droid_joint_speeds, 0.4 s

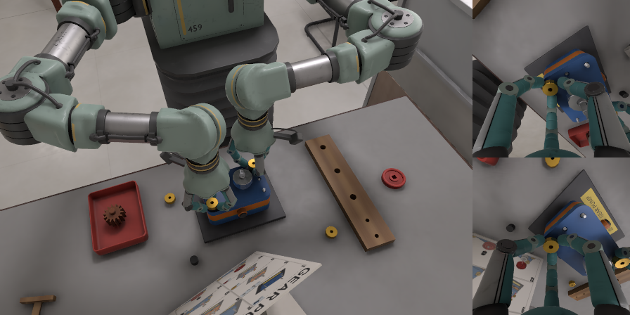R joints 94 31 -99 104 -120 99 118, 483 -125 95, 1 0 -100, -26 96 0, 24, tips 0 -21 145, 17 11 146, -16 11 146. L joints 90 13 -94 108 -124 105 58, 418 -6 94, 0 0 -100, 100 -5 0, 26, tips 0 20 146, 19 -11 146, -19 -9 146. Torso joints 309. Base. Camera 864 -162 763, -57 15 -80, 31 95 -5

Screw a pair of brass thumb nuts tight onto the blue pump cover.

[0.07, -0.02, -0.15, 0.01, 0.09, -0.18, -1.18, 0.91, 0.000, 0.013, -0.004, -0.022, -0.014, -0.011, 0.018, -0.014, -0.010, -0.19, 0.00, 0.17, 0.00, -0.26, 0.26, 1.13, 0.85, 0.000, -0.009, 0.000, -0.008, 0.006, 0.003, 0.007, 0.002, 0.003, 0.018, 0.000, 0.000, 0.000]
